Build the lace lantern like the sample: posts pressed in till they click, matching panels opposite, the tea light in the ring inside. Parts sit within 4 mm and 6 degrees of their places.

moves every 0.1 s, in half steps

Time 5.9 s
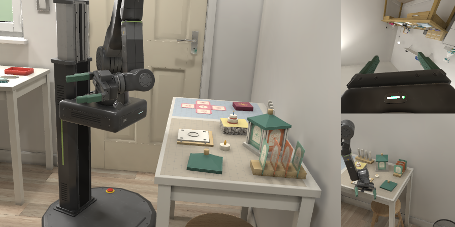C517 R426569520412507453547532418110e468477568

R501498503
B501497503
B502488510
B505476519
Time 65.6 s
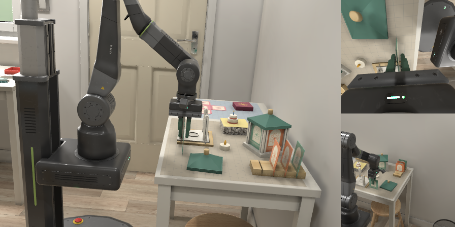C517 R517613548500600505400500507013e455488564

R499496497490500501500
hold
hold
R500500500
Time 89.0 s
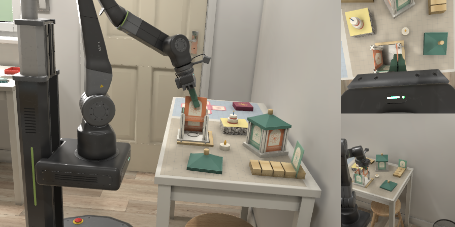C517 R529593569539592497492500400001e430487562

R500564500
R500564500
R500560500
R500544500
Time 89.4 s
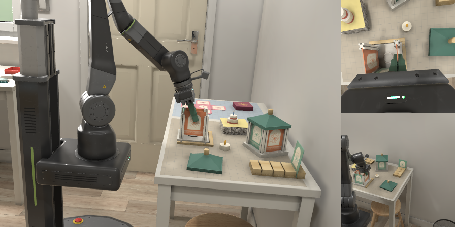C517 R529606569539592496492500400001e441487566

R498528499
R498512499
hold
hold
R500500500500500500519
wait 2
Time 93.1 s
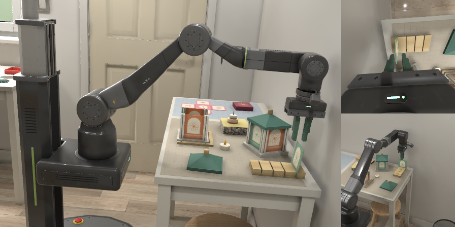C517 R607598513499600501400499506020e521529548

hold
R499496502498500499500
hold
R499502502
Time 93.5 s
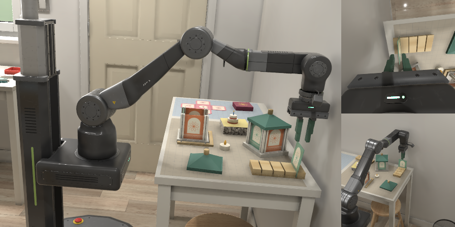C517 R608598513500600500400500508020e522530547

R495516501
R490534501
R487540502
R489540503
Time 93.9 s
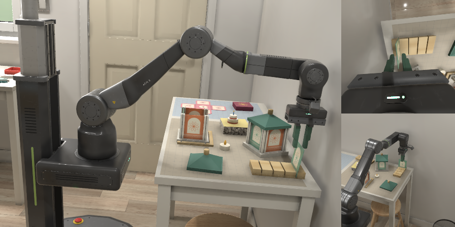C517 R606605513500600500400500508020e522530547

R492536502
R493530500
R496516500
hold
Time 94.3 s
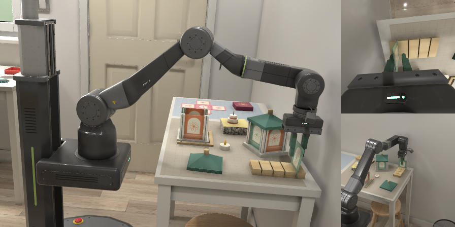C517 R605611513500600500400500508020e522530547

hold
R499498502498500499480
hold
hold
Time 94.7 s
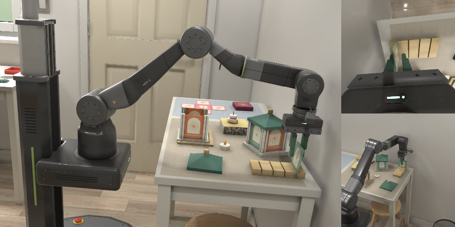C517 R605611513500600500400500508020e522530547

hold
R497498501
hold
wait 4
R496496502
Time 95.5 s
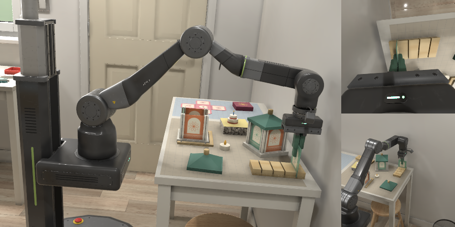C517 R605611513500600500400500508001e522529547

hold
hold
hold
R497476501
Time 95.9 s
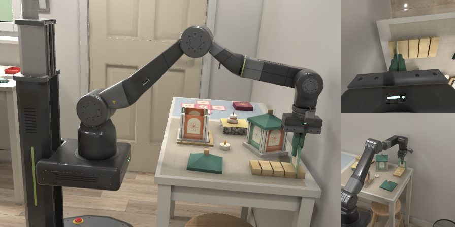C517 R605611513500600500400500508001e522529548

R493454503
R467448515
R439458528
R410462541
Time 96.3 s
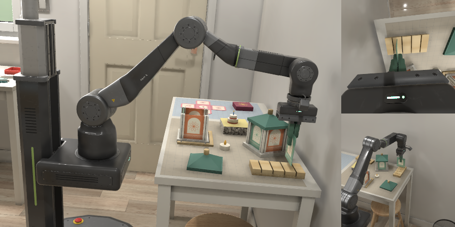C517 R598602516500600499400500508001e514520550

R393466550
R386466558
R388468561
R395470570
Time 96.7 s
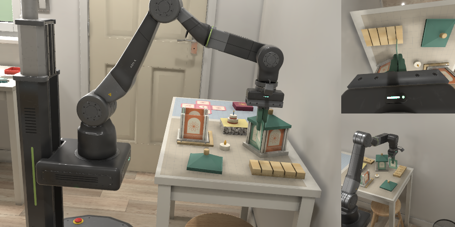C517 R575595528501600499400501507001e493502557

R401470578
R411468589
R421468597
R430470605
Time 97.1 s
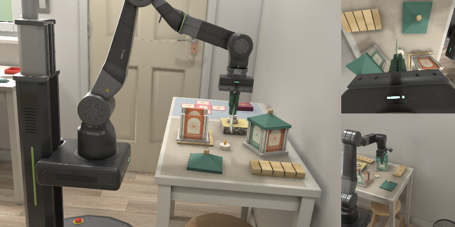C517 R555588547501600499400501508001e472493564

R439470610
R445472614
R449476612
R460488590502502501500
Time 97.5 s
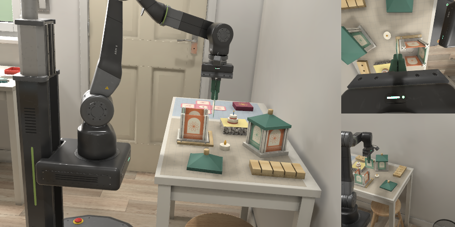C517 R543583571501600499400501508001e457489569

R474498563
R488500532502500501500
hold
hold
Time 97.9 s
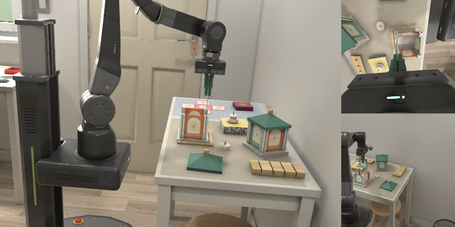C517 R539582579500600499400500508001e454488570

R500500500
hold
hold
R500500500
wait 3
R501504498
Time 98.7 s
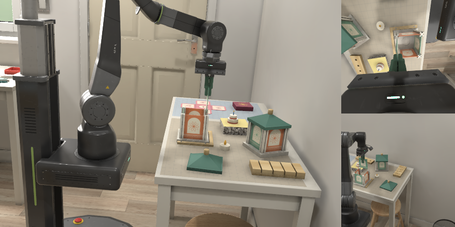C517 R539583580500600500400500508001e454488570

R502508497
R501514498
R500520500
R498536499
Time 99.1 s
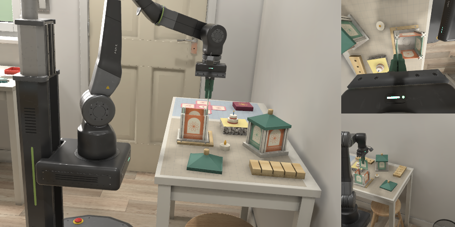C517 R540586579500600500400500508001e456489570

R498550499
R498560499
R498564499
R500564500
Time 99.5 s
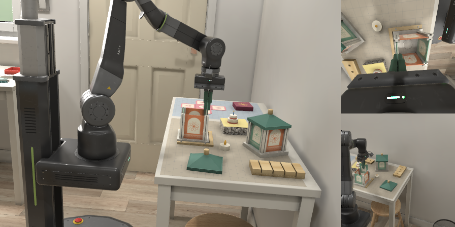C517 R539599579500600500400500508001e462490572

R500558500
R498542499
R498526499
R498512499
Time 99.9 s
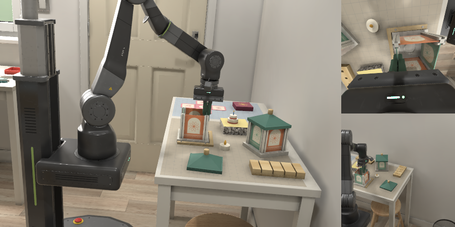C517 R539608579500600500400500508001e468492574

hold
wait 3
R498498499500500500519
hold
hold
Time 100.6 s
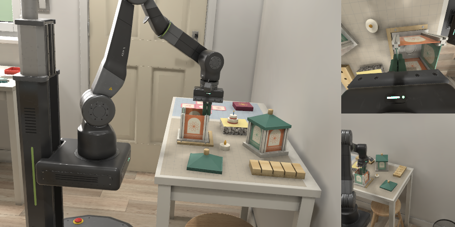C517 R539609579500600500400500508005e468492574

hold
hold
hold
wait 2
R500470500
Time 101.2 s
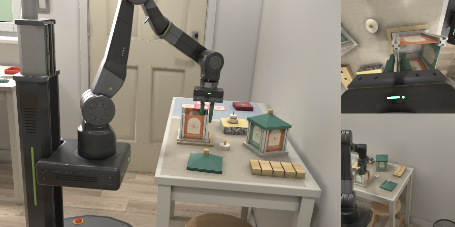C517 R539608579500600500400500508020e468492574

R501440498500498500500
R503430490500492500500
R510440483500482500536
R516460477500470500500
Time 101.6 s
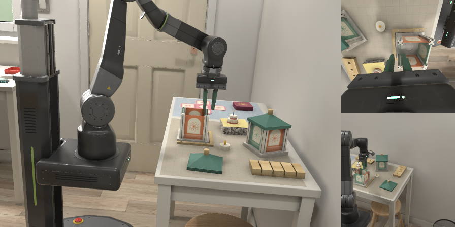C517 R541595577500600500400500498020e461490572

R519480472500460500500
R520492470500450500500
R521500468500444500500
R521504468500442500500
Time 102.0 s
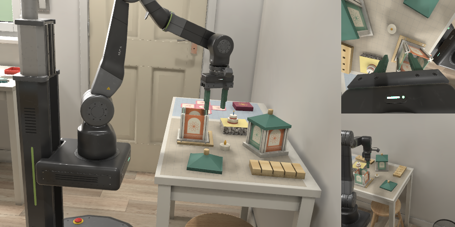C517 R546593570500600500408500461056e464490570

R520508470500440500500
R520510470500440500500
R519514472500440500500
R518516474500438500500
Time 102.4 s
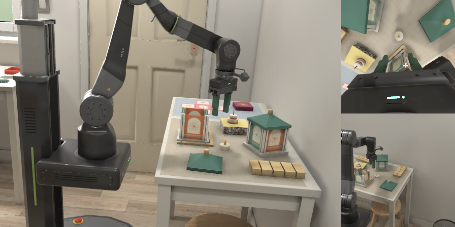C517 R551596564500600500435500424056e470492569

R517520475498438499500
R514526476498440499500
R513532478500442500500
R512546479500446500500
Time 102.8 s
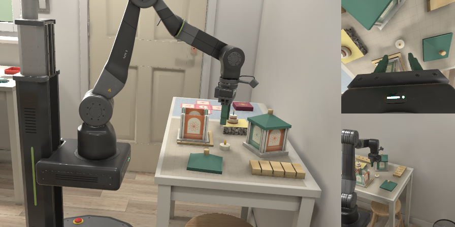C517 R554603559500600500475500403056e476494568

R511556481500454500500
R507558488500472500500
R503552495
R498530499
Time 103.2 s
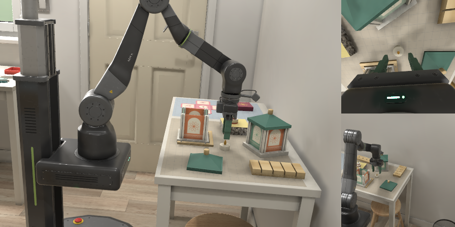C517 R556615557499600500492500400056e484498568

R498508499
R498498499
hold
R497502501
R498518499
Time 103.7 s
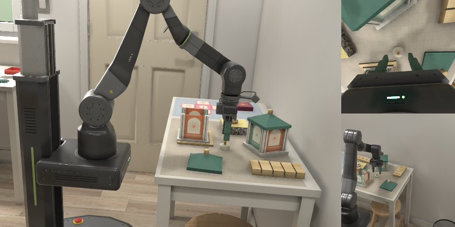C517 R556615557500600500492500400056e485498568

R500534500
R500540500
R498534499
R498518499
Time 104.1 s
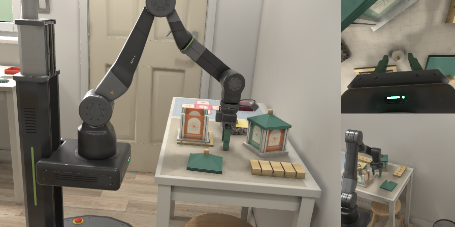C517 R556623556500600500492500400056e490501568

R498504499
hold
hold
R497498501501500498476
hold
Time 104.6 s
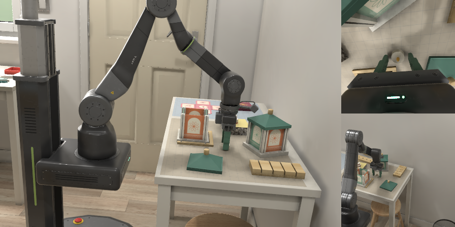C517 R556624556500600500492500400056e490501568

hold
hold
hold
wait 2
R500498500500500500495
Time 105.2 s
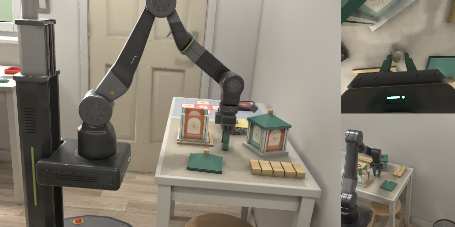C517 R556624556500600500492500400036e490501568

hold
hold
hold
R497470501
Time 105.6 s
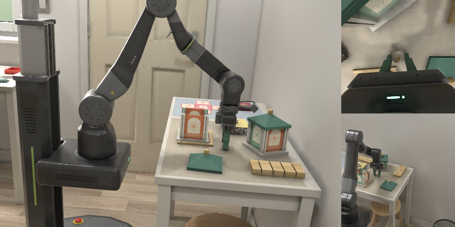C517 R556623556500600500492500400036e490501568

R496436502
R490408505
R484392511
R472390523
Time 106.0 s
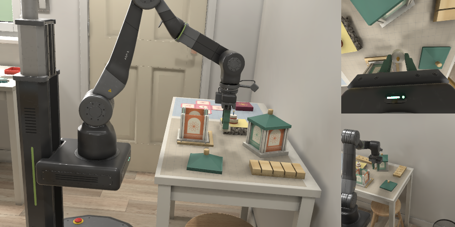C517 R554602558501600500491500400036e478495568

R458402535
R439434552
R423468566
R417494572
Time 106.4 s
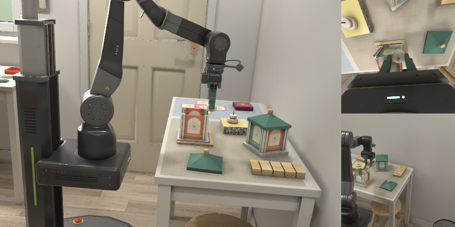C517 R540591571501600500491500400036e460489569

R419510568
R440526550
R464540529
R486554512
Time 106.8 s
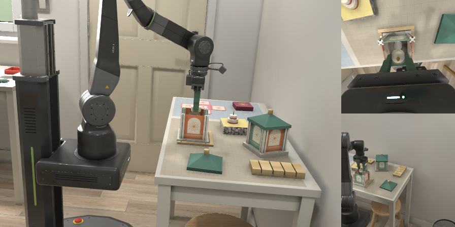C517 R529597580500600500492500400036e451488569

R497566505
R500572500
R498570499
R498562499
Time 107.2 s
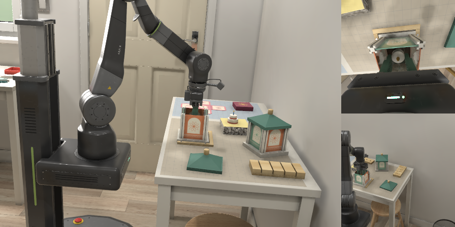C517 R528613580500600500491500400036e461490573

R500550500
R500528500
hold
R498498499
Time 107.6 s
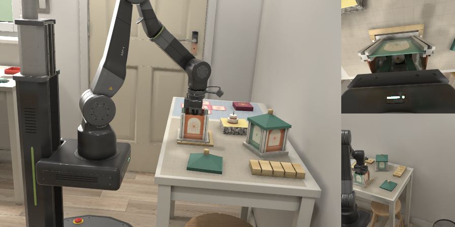C517 R529618580500600500492500400036e466491575

hold
hold
R498500499
R497504498
R497510498
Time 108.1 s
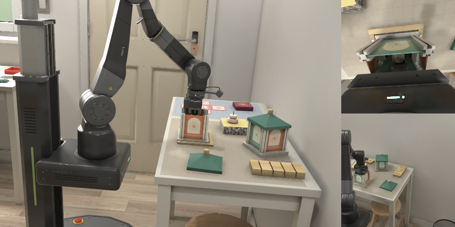C517 R528619580500600500492500400036e466491575

R498512499
R498508499
hold
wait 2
R500500500500500500510
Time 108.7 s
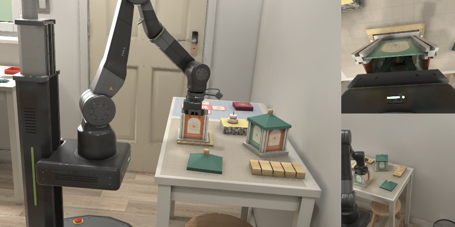C517 R528620580500600500492500400036e467492575

hold
hold
R498498499
hold
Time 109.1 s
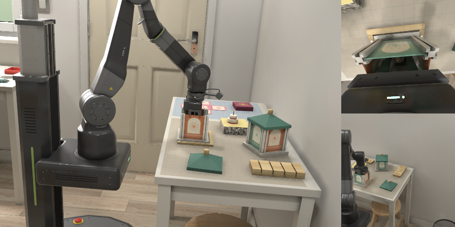C517 R528620580500600500492500400046e467492575

hold
hold
hold
R500470500
R500438500
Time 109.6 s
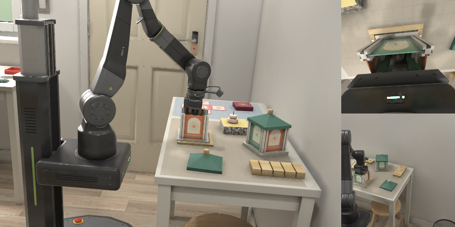C517 R528616580500600500492500400046e465491575

R498416499
R499408497
R499414490
R500428477498500499496
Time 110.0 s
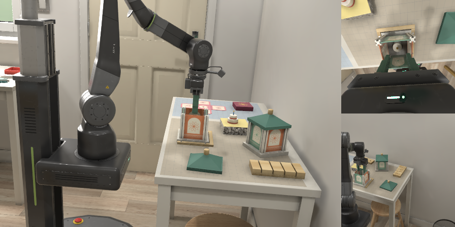C517 R528597578500600500491500400046e452488570

R503458444499500495500
R505486410498502487500
R507510388498504480500
R508526381497504475500
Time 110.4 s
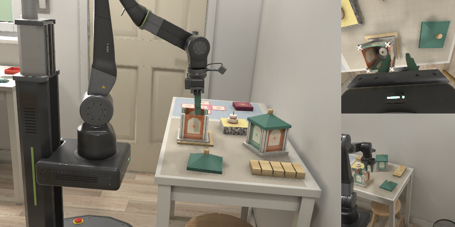C517 R530595559512599500490501401042e446487566

R509536380495506474500
R510540382495506474500
R509542384495506474500
R509540389494504475500
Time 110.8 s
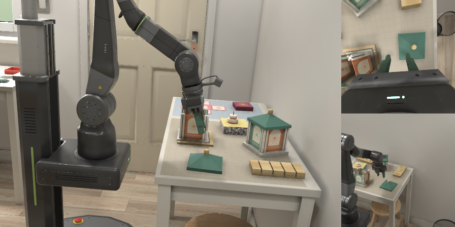C517 R532604533530595496486501401042e448488563

R505532410494504483500
R502524438497502489500
R501512468
R500504488498502499500
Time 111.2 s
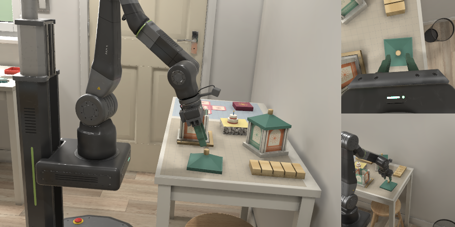C517 R532608522537593495485500401042e454488559

hold
R499500502498500499500
hold
hold
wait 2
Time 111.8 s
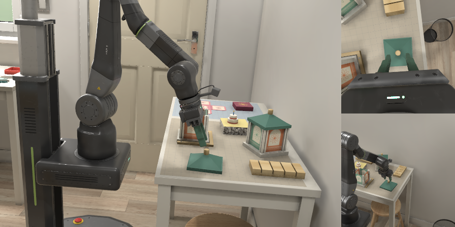C517 R532608522537593494485500401042e454488560

R508518498
R515536498
R518540497
R514532499
